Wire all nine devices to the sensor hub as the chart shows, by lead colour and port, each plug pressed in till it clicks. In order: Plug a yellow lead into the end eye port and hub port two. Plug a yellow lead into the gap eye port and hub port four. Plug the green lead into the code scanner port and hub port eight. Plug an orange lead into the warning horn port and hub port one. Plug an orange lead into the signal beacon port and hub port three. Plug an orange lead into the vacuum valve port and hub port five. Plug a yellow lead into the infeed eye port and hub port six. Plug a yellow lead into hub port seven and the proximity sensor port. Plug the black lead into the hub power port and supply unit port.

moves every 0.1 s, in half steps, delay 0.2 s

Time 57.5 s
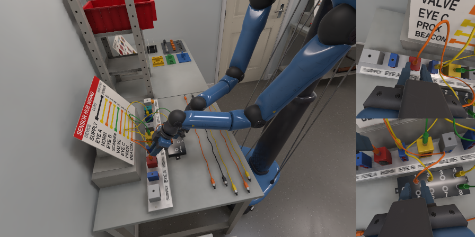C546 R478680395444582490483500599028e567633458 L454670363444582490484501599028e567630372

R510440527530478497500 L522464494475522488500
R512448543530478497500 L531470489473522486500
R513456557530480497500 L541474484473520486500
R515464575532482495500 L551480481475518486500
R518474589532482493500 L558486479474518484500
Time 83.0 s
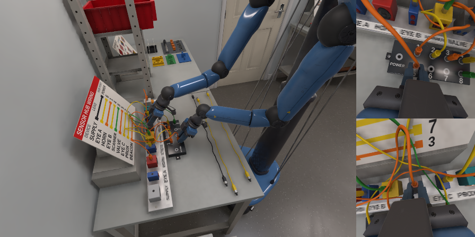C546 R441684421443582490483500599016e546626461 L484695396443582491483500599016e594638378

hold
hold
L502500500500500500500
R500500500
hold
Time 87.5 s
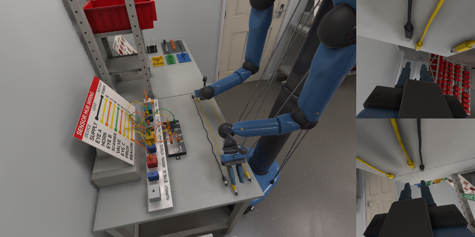C546 R520690494485559580401496485028e598639485 L549690328513559420598503519028e620638374

R502518500500500500500 L500518500500500500500
hold
R500502500
hold
hold
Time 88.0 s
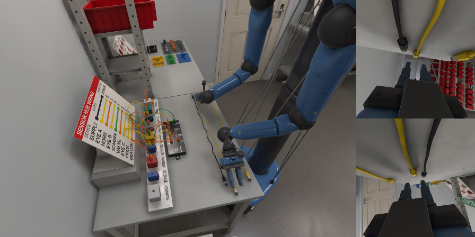C546 R520695494485557581402500482028e596639484 L549695328514558419599500517028e617638374

R500510498500502500500 L498514500500498500500
R498522496500504498500 L494526501500496500500
R498526496 L494528499
R498526498 L496528498500498500500
R500522500 L500522500
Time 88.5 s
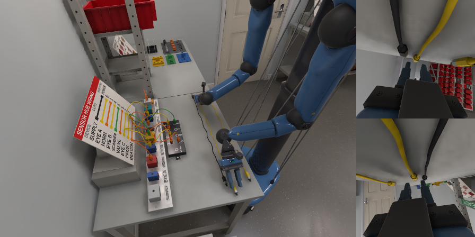C546 R520699494487557581401500484028e594639483 L548699328515557420598500518028e615639374

R500514500 L502514502
R502506500
hold
hold
R500502500500500500472 L500504500500500500472
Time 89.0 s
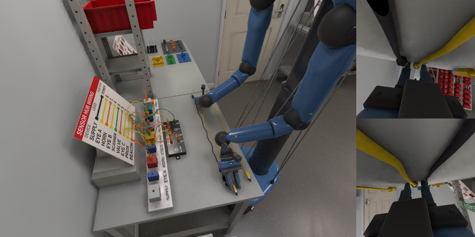C546 R520703494487557581401500484028e592639482 L548703328515557419598500519028e613639374

hold
L500504500502500500500
L500504500
hold
hold
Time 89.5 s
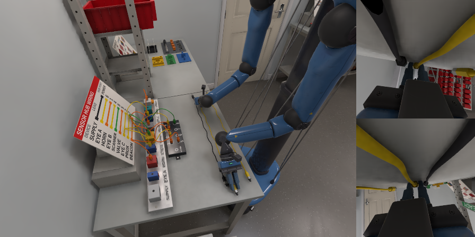C546 R520703494487557581401500484016e592639482 L548703328516557419598500519016e613639374

R498500500 L500502500
R498490500 L498492500
R498476498 L496478500
R496458496498502504500 L490458499503498506500
R493442493495506511500 L484442499503494512500
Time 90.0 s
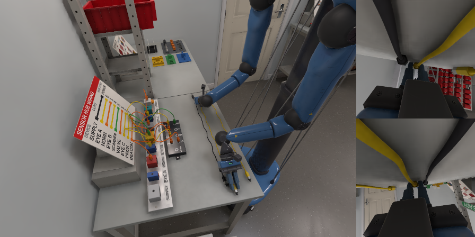C546 R520701494487558581401500484016e593639483 L548701328515557420598500519016e613639374

R487428491487508517500 L470428497506492520500
R479418488484512522500 L455418496506488526500
R471416487482514524500 L443416495509488529500
R465418485482514526500 L433418492511488529500
R462422483480512526500 L427422491511486529500
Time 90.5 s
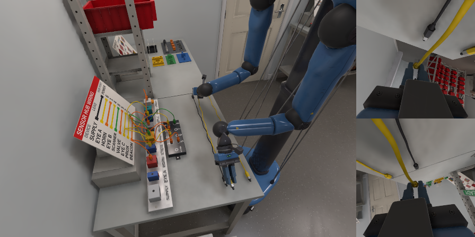C546 R516683491484564575402484492016e596639484 L539683327511564424595516526016e613639374

R460426482480512526500 L421426491511488531500
R458430482478512526500 L419430491511488533500
R458434482478512526500 L419434491513488533500
R460442480476512526500 L421440491513488533500
R460448480476512526500 L421446493513488533500
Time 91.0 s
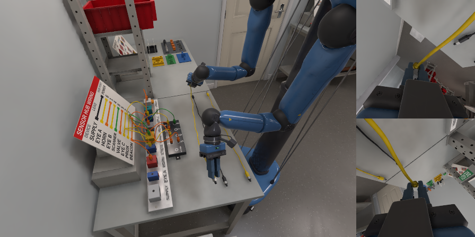C546 R505662486475573563408461509016e591639481 L518662325499574432583539541016e598639373

R462454479476512524500 L423454493515490531500
R464460477474512524500 L423460495517490531500
R466466475474510524500 L427466497517490533500
R467472471474510524500 L430470498517490533500
R469476467472510523500 L434476500519490530500
